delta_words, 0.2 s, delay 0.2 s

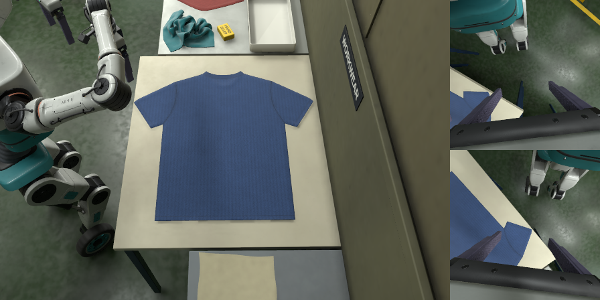R -378 1033 974, 0 100 0, -68 0 74, 128. L -623 1034 1160, 0 100 0, -68 0 74, 128. Base. Camera 1310, 0 85 52, 100 0 0

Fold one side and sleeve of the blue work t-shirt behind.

R right 0 tipaway 0 L right 1 tipaway 0 B500500357
